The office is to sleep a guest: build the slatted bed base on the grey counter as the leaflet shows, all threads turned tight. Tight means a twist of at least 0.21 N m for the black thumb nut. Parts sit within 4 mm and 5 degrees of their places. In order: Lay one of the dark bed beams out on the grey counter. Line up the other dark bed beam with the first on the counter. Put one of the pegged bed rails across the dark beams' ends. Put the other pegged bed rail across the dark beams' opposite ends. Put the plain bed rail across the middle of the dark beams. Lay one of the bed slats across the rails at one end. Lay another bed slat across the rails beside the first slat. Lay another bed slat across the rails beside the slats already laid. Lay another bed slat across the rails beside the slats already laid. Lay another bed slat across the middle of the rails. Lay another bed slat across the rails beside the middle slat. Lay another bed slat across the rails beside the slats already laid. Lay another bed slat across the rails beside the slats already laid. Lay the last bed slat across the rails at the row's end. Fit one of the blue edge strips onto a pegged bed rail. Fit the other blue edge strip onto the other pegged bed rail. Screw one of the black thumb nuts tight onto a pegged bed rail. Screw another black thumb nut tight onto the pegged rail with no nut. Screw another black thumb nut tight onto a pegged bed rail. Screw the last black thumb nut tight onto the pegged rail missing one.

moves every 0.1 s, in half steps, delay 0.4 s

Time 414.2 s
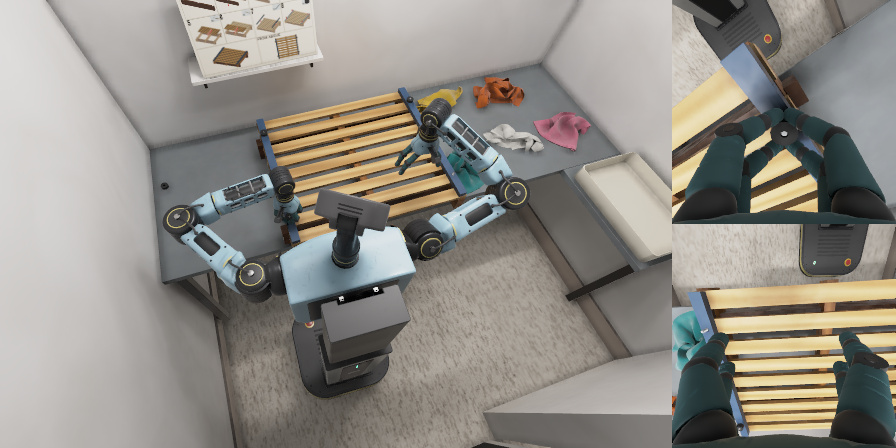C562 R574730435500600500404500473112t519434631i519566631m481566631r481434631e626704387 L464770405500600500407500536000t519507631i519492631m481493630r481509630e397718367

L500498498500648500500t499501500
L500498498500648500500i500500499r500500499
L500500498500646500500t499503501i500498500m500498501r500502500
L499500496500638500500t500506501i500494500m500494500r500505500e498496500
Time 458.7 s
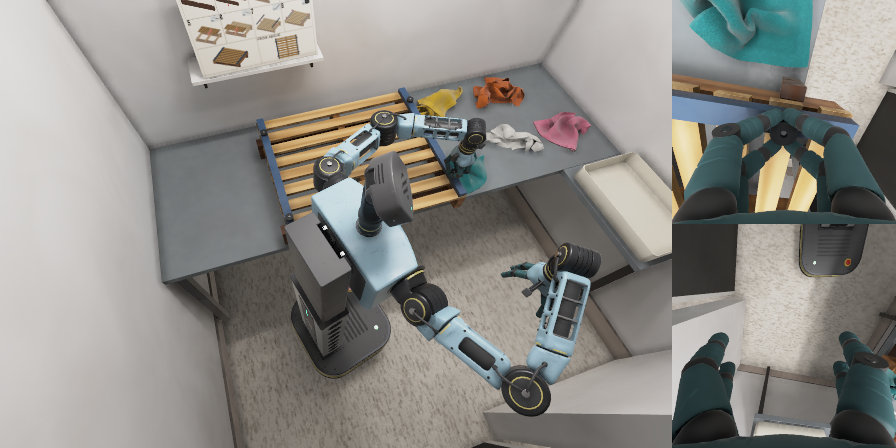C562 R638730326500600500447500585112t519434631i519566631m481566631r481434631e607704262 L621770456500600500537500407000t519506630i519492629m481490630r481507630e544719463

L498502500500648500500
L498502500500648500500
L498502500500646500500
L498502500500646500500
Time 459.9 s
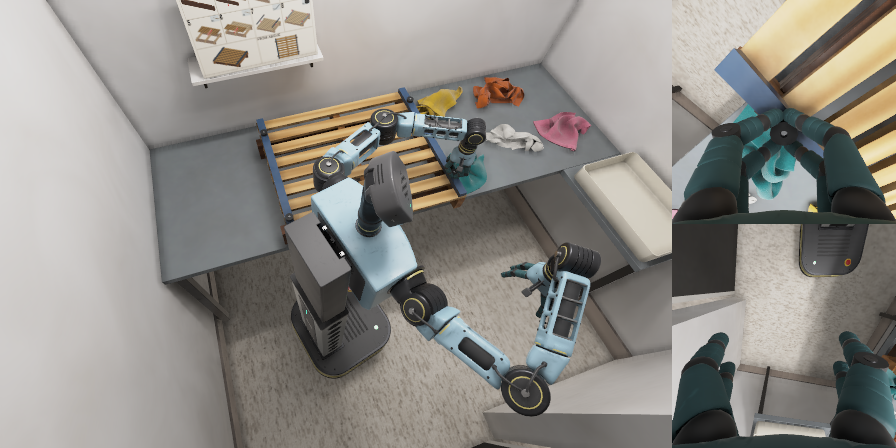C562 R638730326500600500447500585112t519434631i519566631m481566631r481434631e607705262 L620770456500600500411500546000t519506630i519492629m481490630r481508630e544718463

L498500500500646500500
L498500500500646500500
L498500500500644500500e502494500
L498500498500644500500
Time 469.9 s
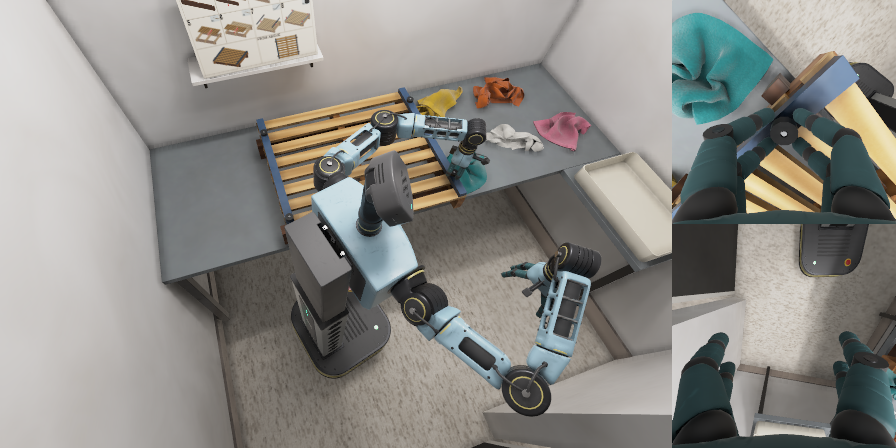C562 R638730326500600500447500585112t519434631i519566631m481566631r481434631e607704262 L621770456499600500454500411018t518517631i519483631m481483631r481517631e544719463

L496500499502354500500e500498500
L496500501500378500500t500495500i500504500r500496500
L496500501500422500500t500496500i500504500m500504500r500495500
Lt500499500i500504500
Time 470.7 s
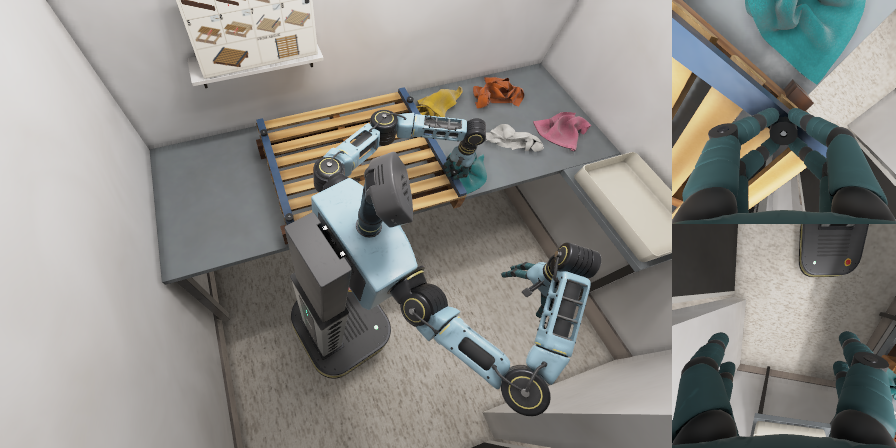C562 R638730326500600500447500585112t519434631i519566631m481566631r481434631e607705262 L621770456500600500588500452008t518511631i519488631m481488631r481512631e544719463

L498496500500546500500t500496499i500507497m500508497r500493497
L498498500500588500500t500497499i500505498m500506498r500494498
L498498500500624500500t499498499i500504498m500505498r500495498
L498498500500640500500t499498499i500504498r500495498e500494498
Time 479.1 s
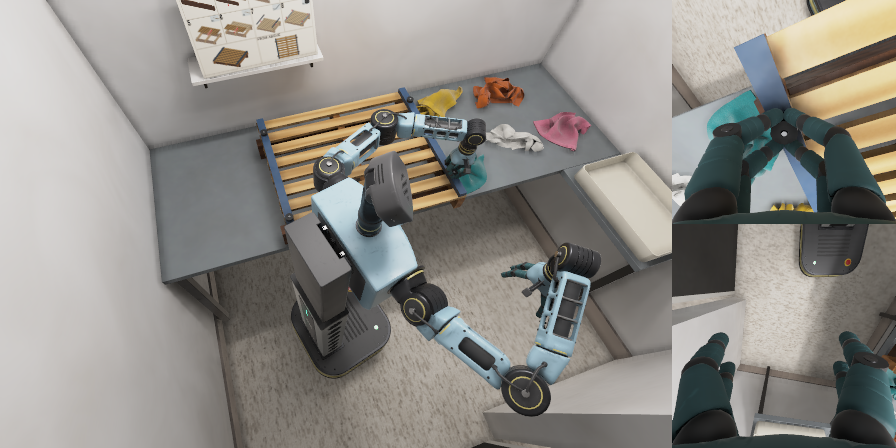C562 R638730326500600500447500585112t519434631i519566631m481566631r481434631e607705262 L621770456500600500401500515000t519507630i519492630m481493630r481508631e544718463

L496500501500646500500i500501499
L498500500500648500500
L498500500500648500500e504496497
L498498500500646500500r500497499
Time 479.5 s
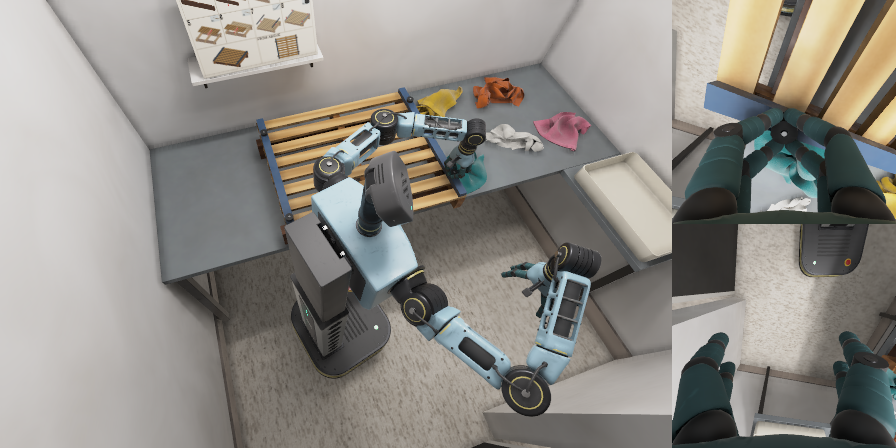C562 R638730326500600500447500585112t519434631i519566631m481566631r481434631e607704262 L621770456500600500444500583000t519508630i519491631m481493630r481509630e544718463

L498498500500646500500t500499500i500502499m500502499
L498498500500646500500r500496499
L496500501500646500500t499500500i500501499r500497499e502496500
L496498501500646498500t500504500i500497500m500497500r500502500
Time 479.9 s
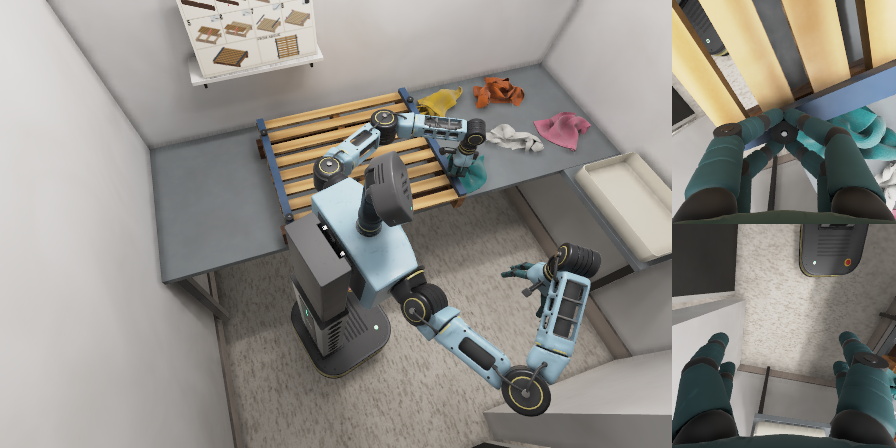C562 R638730326500600500447500585112t519434631i519566631m481566631r481434631e607705262 L621770456500600500522500598000t519508630i519492630m481493630r481509630e544718463

L496498501500622498500t500508501i500493501m500492501r500507501
L498500500500580498500t500509501i500492501m500491501r500508501
L498500500500514500500t499508501i500493501m500490501r500508501
L498500500500444500500r500504500
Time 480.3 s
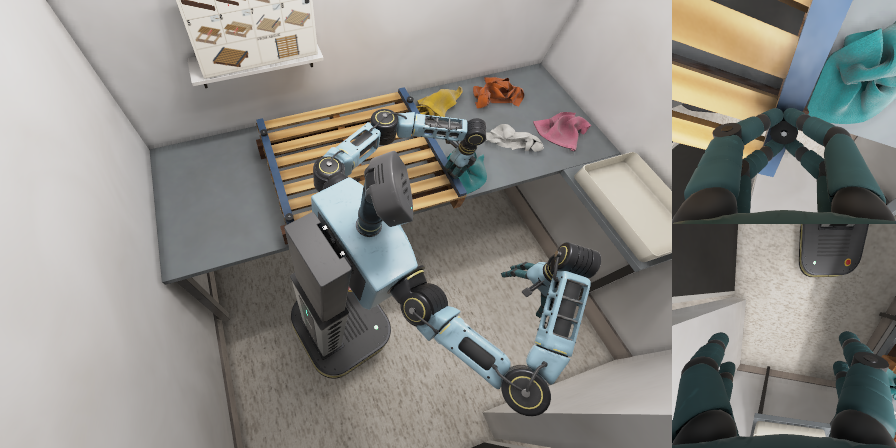C562 R638730326500600500447500585112t519434631i519566631m481566631r481434631e607705262 L621770456500600500586500551000t519507630i519491630m481493630r481508630e544718463

L496500501500394500500t500501500i500499500m500498500
L496500501500366500500e504496499
L496500501500358500500
L496498501500354500500
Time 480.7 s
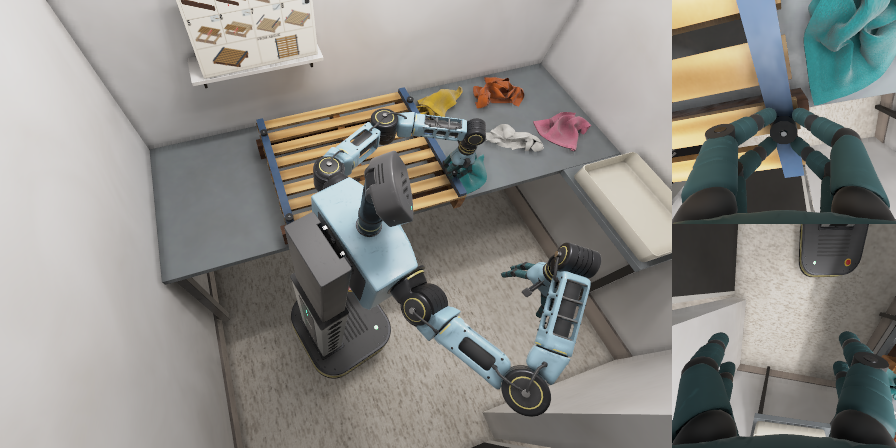C562 R638730326500600500447500585112t519434631i519566631m481566631r481434631e607705262 L621770456500600500599500515017t518517631i519484631m481483631r481516631e544718463

L498498500500354500500
L498498500500354500500
L498500500500354500500e504498497
L496500501500354500500
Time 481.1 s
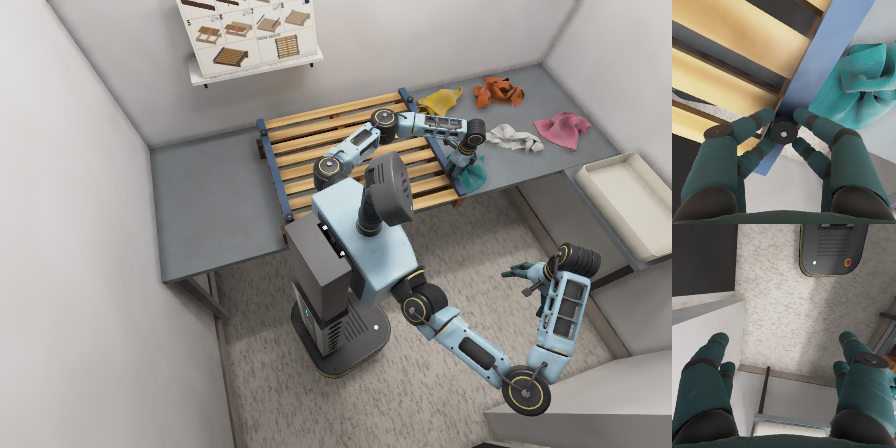C562 R638730326500600500447500585112t519434631i519566631m481566631r481434631e607704262 L621770456500600500565500576018t519517631i519483631m481482631r481517631e544718463

L496498501500354500500
L496498501500354500500
L496498501500354500500
L496500501500354500500e506502497
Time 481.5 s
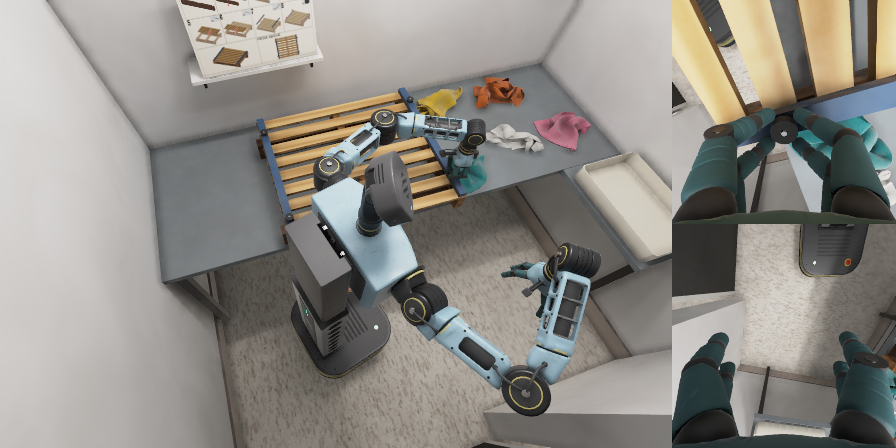C562 R638730326500600500447500585112t519434631i519566631m481566631r481434631e607705262 L621770456500600500499500600018t519517631i519483631m481482631r481517631e544718463

L498500500500354500500
L498500500500354500500
L498498500500354498500e502498500
L496498501500354498500
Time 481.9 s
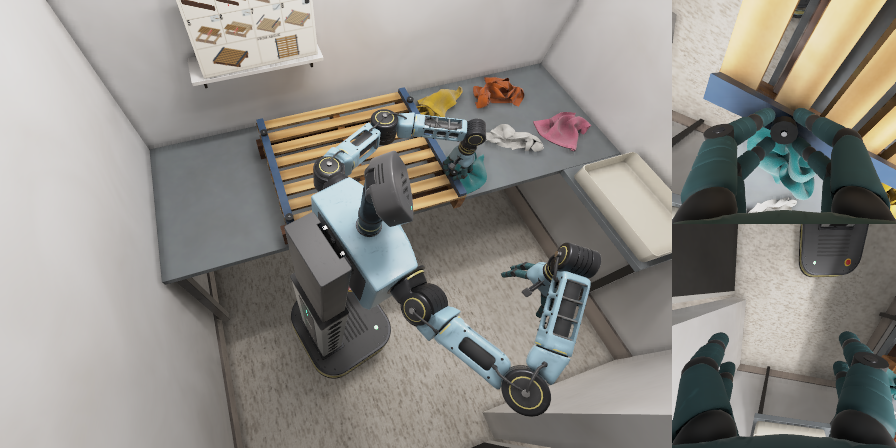C562 R638730326500600500447500585112t519434631i519566631m481566631r481434631e607705262 L621770456500600500420500560018t519517631i519483631m481482631r481517631e544718463

L496498501500354498500
L496498501500354500500
L496500501500354500500
L496500501500354500500e504502497
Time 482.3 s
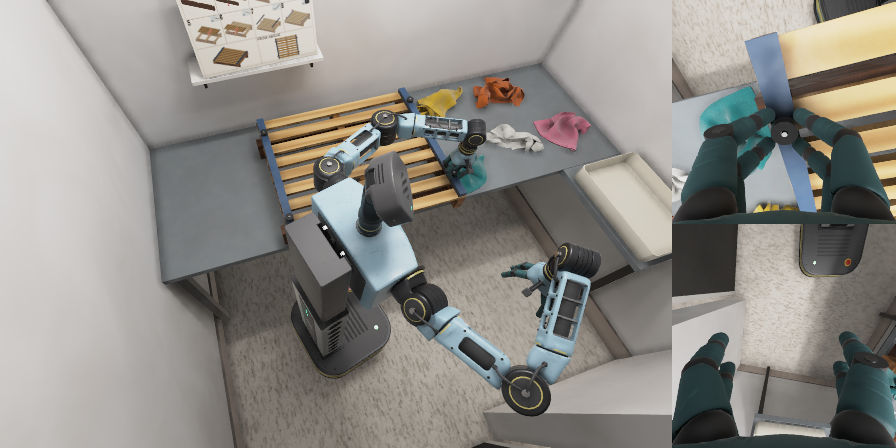C562 R638730326500600500447500585112t519434631i519566631m481566631r481434631e607705262 L621770456500600500401500483018t519517631i519483631m481482631r481517631e544719463

L496500501500354500500
L498498500500354500500
L498498500500352498500e502498500
L498500500500352500500
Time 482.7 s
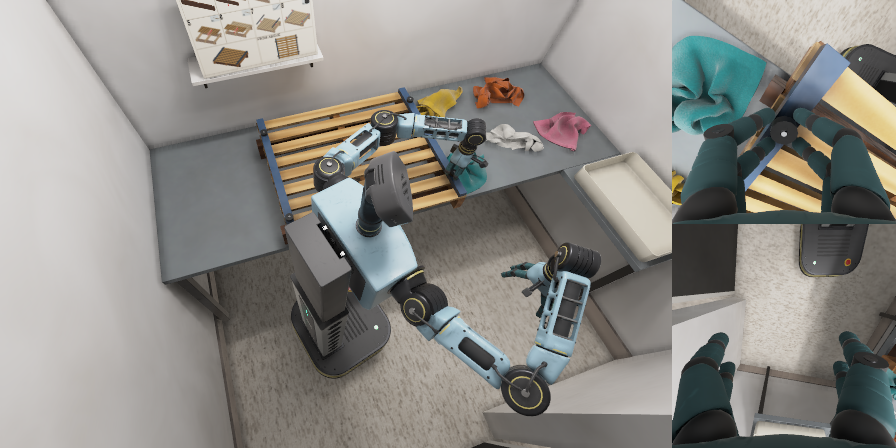C562 R638730326500600500447500585112t519434631i519566631m481566631r481434631e607705262 L621770456500600500445500416018t519517631i519483631m481482631r481517631e544719463

L496500501500354500500t500495500i500505500m500505500r500495500
L496498501500354500500
L496498501502378500500t500495500m500505500r500495500
L496498501502422500500
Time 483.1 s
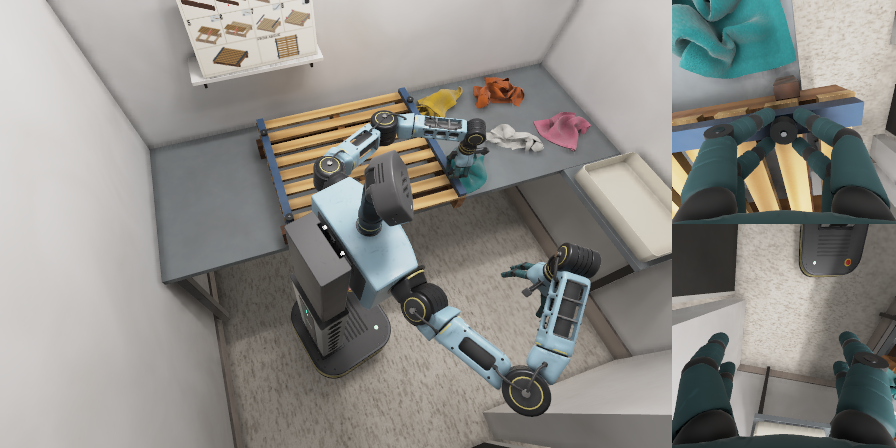C562 R638730326500600500447500585112t519434631i519566631m481566631r481434631e607704262 L621770456500600500524500403018t519517631i519483631m481482631r481517631e544719463

Lt500494497i500510496m500510496r500490496
L498500498500488500500t500486494i500520490m500521490r500480490
Lt500487494i500520490m500520490r500480490
Lt500492496i500514493m500514493r500486493
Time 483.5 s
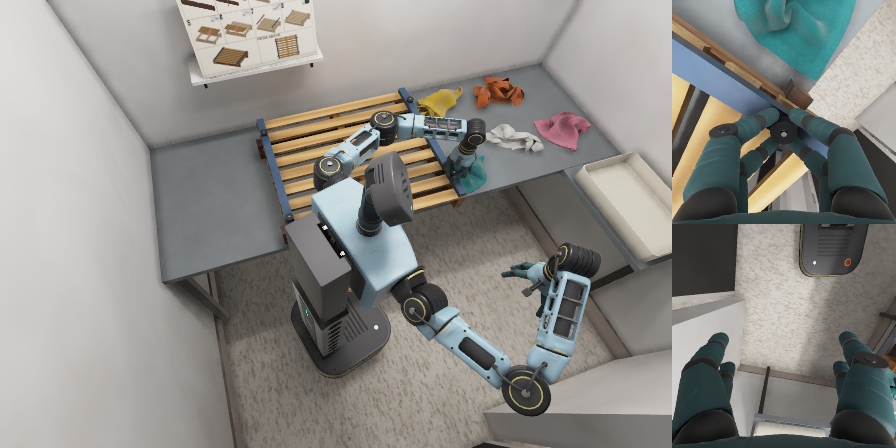C562 R638730326500600500447500585112t519434631i519566631m481566631r481434631e607705262 L621770457500600500584500446009t519512631i519487631m481487631r481512631e544720463

L498498500500506500500t500495498i500511495m500511495r500489495
L498498500500542500500t499496499i500510496m500509496r500490496e504492497
L498498500500582500500i500509496m500508496r500491496
L498498500500614500500m500508497
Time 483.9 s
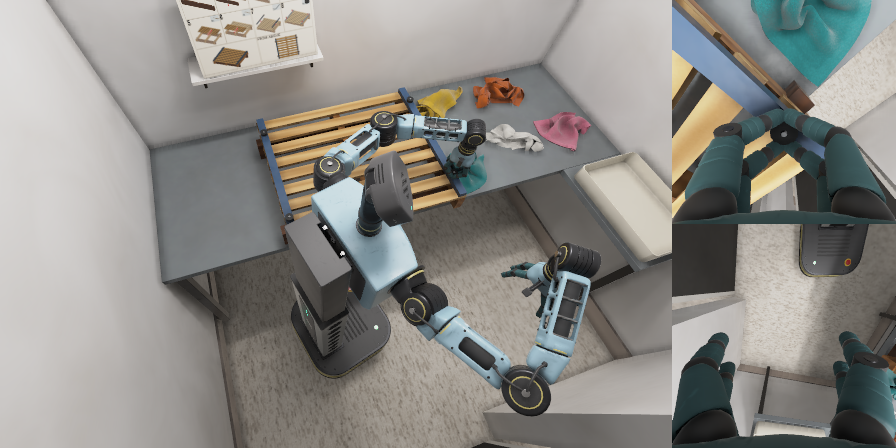C562 R638730326500600500447500585112t519434631i519566631m481566631r481434631e607705262 L621770456500600500589500454000t519505628i519494629m481494629r481506629e544720463

L498498500500628498500t500496499i500509497
L498498500500632498500i500508497m500508497r500492497
L496498501498634500500m500508497e500494500
L498498500500634500500t499498500i500507498m500506498r500494498
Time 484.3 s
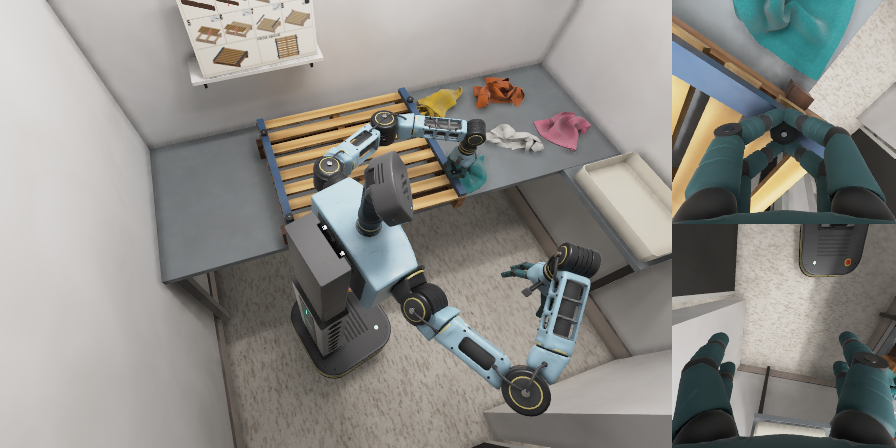C562 R638730326500600500447500585112t519434631i519566631m481566631r481434631e607704262 L620770456500600500579500439000t519505629i519493629m481494629r481506629e544719463

L498498500500634500500t499500500i500505499m500503499r500496499
L498500500500634500500t499501500i500503499m500502499r500497499
L498500500500634500500i500502499m500501500r500498499
L498500498500634500500t500501500i500501499m500501500r500498499e502496498
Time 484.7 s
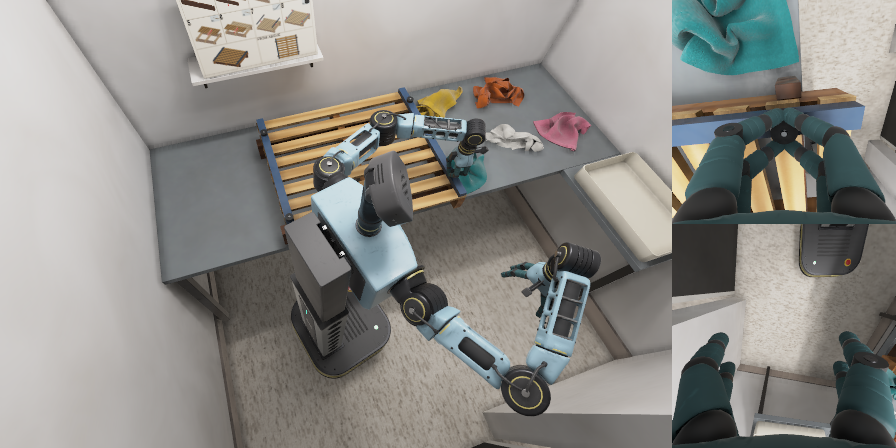C562 R638730326500600500447500585112t519434631i519566631m481566631r481434631e607705262 L620770456500600500510500401000t519505629i519493630m481494629r481507630e544719463

L496500499500634500500m500499500r500499500
L496500499500634500500i500501500
L496500501500634500500t499501501i500501500r500499500
L498500500500634500500i500500501
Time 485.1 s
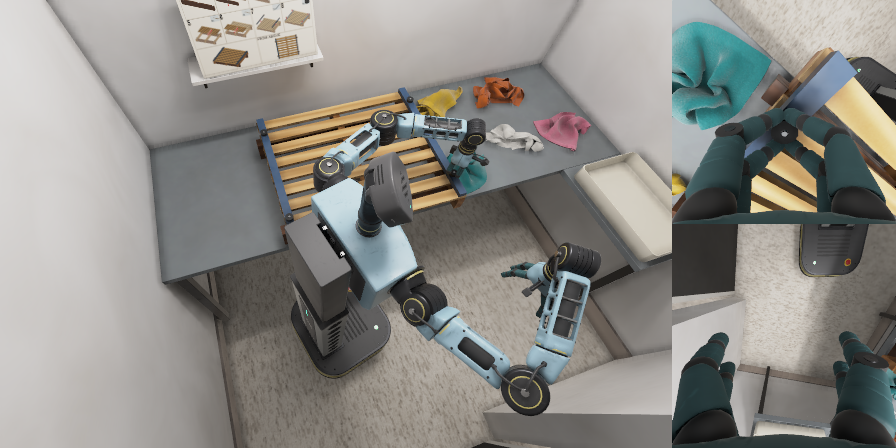C562 R638730326500600500447500585112t519434631i519566631m481566631r481434631e607705262 L621770457500600500440500420000t519507630i519493630m481493630r481508630e544719463

L498500500500634502500i500501500r500500499e505494495
L498500500500634502500t500503500i500498500m500497500r500502500
L496500501500626500500t500507500i500494500m500493501r500506500
L496500501500592500500t500509500i500492500m500491501r500508500
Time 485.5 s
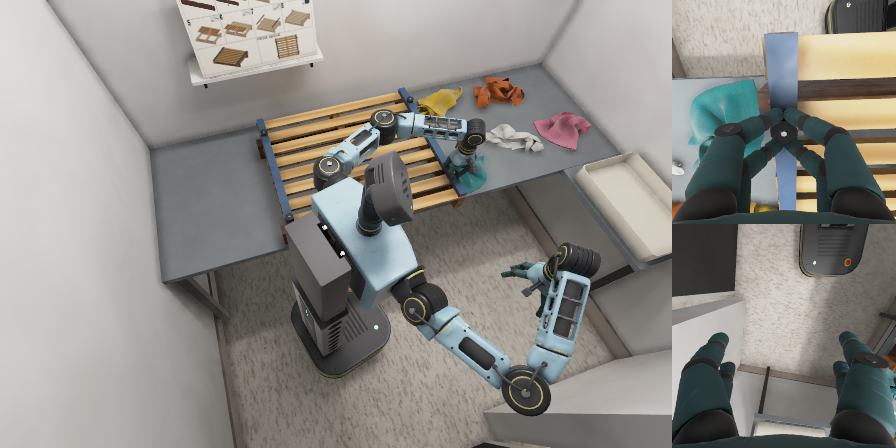C562 R638730326500600500447500585112t519434631i519566631m481566631r481434631e607704262 L621770456500600500402500482000t519507630i519492631m481492630r481508631e544719464

L496500501500552500500t499508501i500493500m500490501r500507500
Lm500491501
Lm500496500
Lm500499500
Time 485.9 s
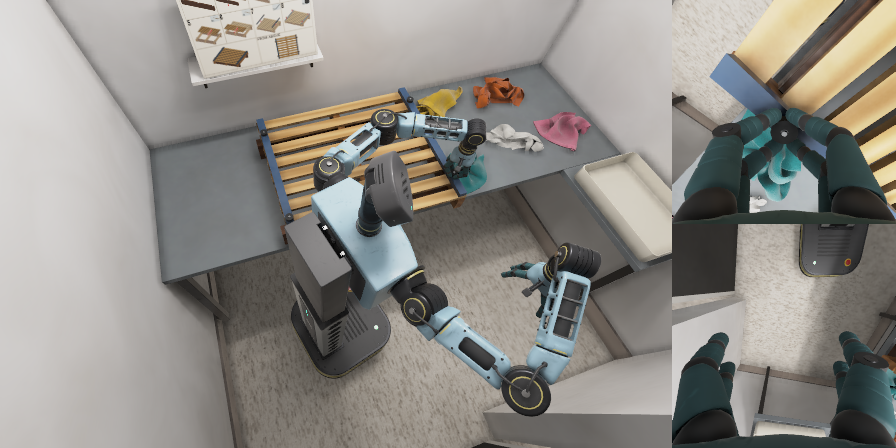C562 R638730326500600500447500585112t519434631i519566631m481566631r481434631e607705262 L621770456500600500415500552006t519511630i519489631m481491630r481512631e544718463

Lm500501500
hold
hold
Lt500495500i500504500m500504500r500496500
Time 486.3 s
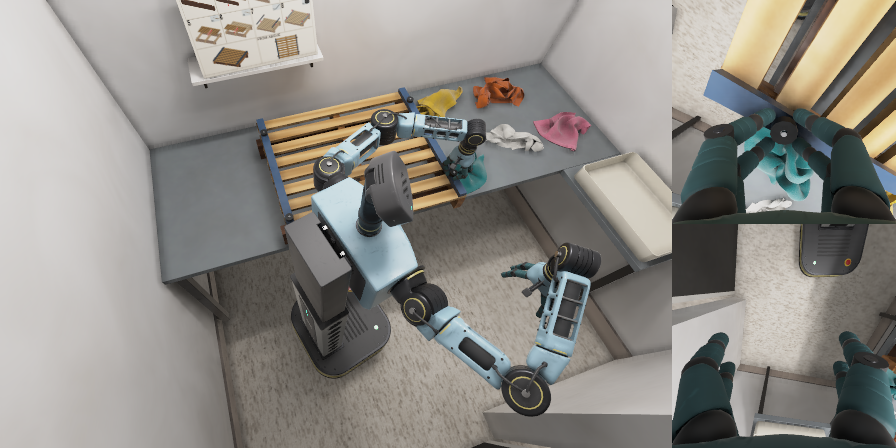C562 R638730326500600500447500585112t519434631i519566631m481566631r481434631e607705262 L621770456499600500423500564018t518517631i519483631m481482631r481517631e544718463

Lm500504500
Lt500495500i500504500m500504500r500496500
Lt500496500i500504500m500504500r500496500
Li500504500m500504500r500496500
Lt500497499i500504499m500504499r500496499
Lt500493496i500510495m500510495r500490495
Lt500492496i500511495m500511495r500490495
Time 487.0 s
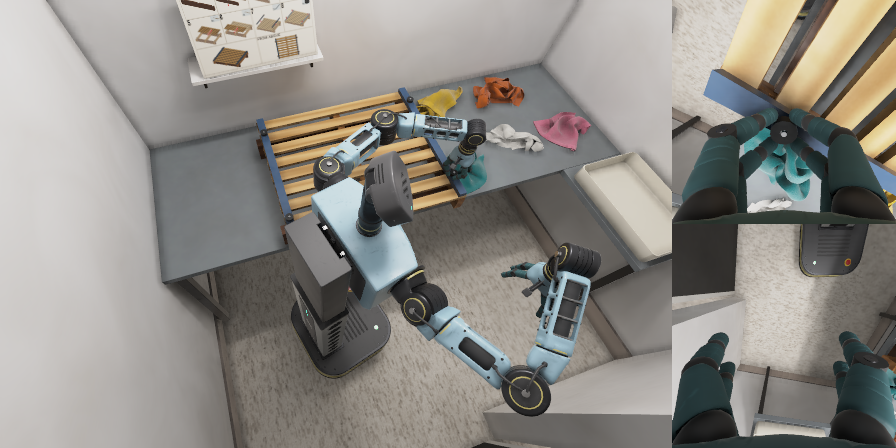C562 R638730326500600500447500585112t519434631i519566631m481566631r481434631e607705262 L621770456500600500423500564010t518513631i519486631m481486631r481514631e544718463

L498498500500522500500t500492496i500511495m500511495r500490495
L498496500500562500500t500492496i500512494m500512494r500490495
L498496498500600500500t500491496i500513494m500513494r500488495
L496496501500622498500i500514493r500487494e500494502
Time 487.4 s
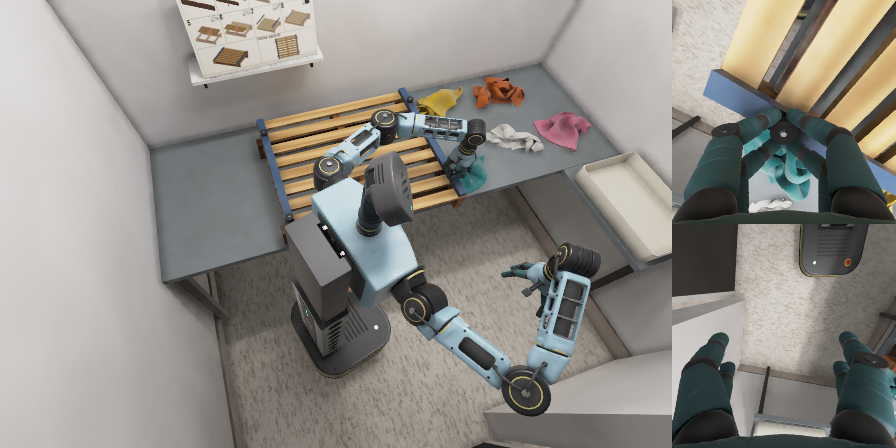C562 R638730326500600500447500585112t519434631i519566631m481566631r481434631e607705262 L620770456499600500423500564005t518510631i519490630m481489630r481510630e544718463

L496496501500630498500t500491497i500515493m500512495r500487494
L496496501500634500500t499493497i500513494m500510495r500488495
L496494501500634500500
L496494501500634500500i500512495m500507497
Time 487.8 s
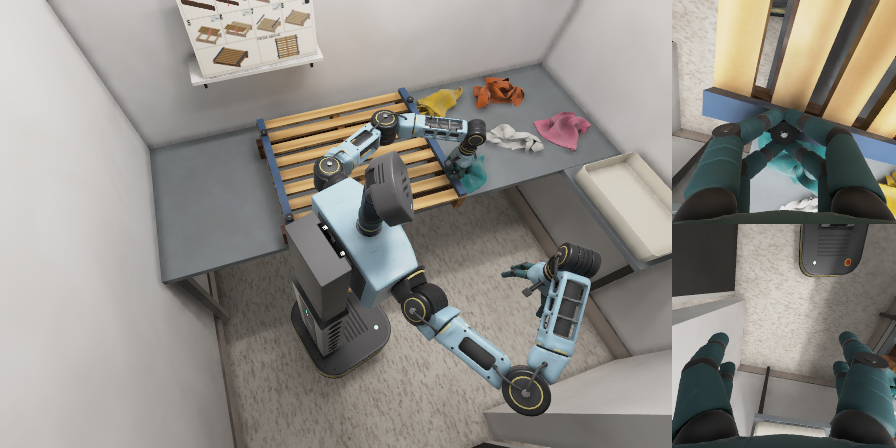C562 R638730326500600500447500585112t519434631i519566631m481566631r481434631e607705262 L621771456499600500450499586000t519506629i519493629m481494628r481507629e544719463

L496494501500634500500t499498499i500511495m500504498r500491496
L496496501500636500500t499500501i500509497m500501500r500493497e502492500
L496496501500614500500t498503502i500507498m500497501r500495498
L496500503500574500500t498507504i500506498m500492504r500495498
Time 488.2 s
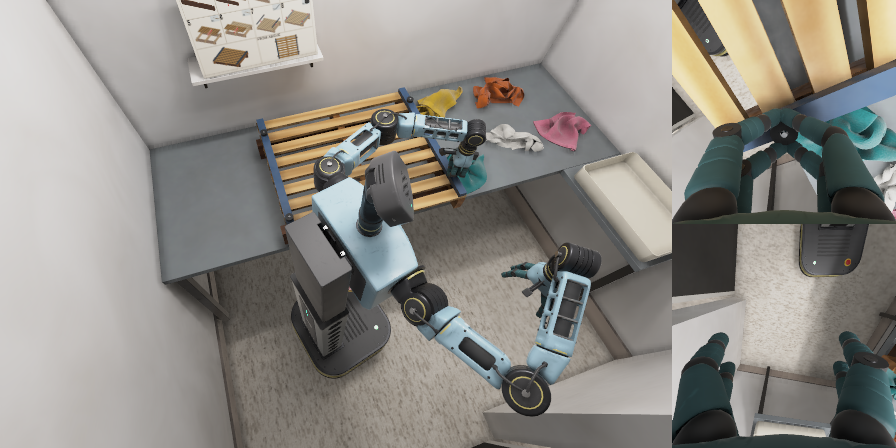C562 R638730326500600500447500585112t519434631i519566631m481566631r481434631e607705262 L621771456500600500521500598000t520502627i519492629m481499627r481507629e544718463

L496502503500536500500t498509505i500505498m500489505r500495498
Lt498511505i500506498m500489506r500493498
Li500506498r500493498
Li500506498m500488506r500493498
